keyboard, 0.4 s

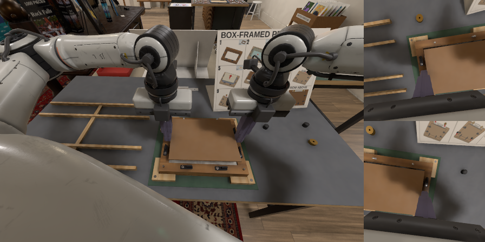R 179 352 228, 1 100 -2, 100 -2 -4, 0. L -45 354 235, -1 100 -2, 100 1 -4, 0. Base. Camera 421, 0 77 64, 100 0 0

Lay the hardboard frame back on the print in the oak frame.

R> f10 w1 k4 L> f14 w2 k4
